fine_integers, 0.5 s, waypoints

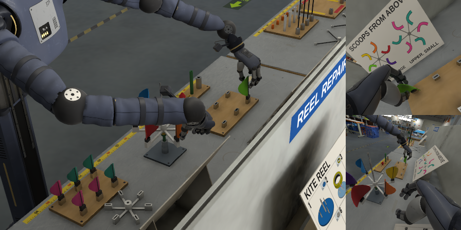R 574 -45 209, -40 15 -90, 34 94 0, 33, tips 15 23 124, 24 70 125, 6 70 125, -10 40 66, -21 39 59. L 653 474 101, 0 0 -100, -96 27 0, 15, tips 15 -32 124, 24 -62 126, 7 -62 125, -10 -41 66, -22 -39 60. Base. Camera 983 -1290 1139, -29 78 -55, 95 31 -5
57380,-4490,20929,-4666,-26644,-1049,3271,1516,2269,12411,2382,7044,12514,602,7035,12486,-966,4042,6560,-2125,3918,5912,65296,47424,10086,19012,-24966,-19,1545,1506,-3151,12397,2372,-6194,12569,663,-6197,12524,-966,-4052,6582,-2153,-3938,5956,0,0,0

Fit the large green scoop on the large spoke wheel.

57375,-4491,20930,-4667,-26642,-1049,3307,1526,2239,12417,2381,7062,12518,600,7051,12492,-969,4051,6550,-2108,3916,5901,65325,47409,10093,19020,-24975,-27,335,1508,-3751,12455,2381,-5271,12587,665,-5503,12534,-970,-4078,6507,-2141,-3946,5958,-1,0,-1
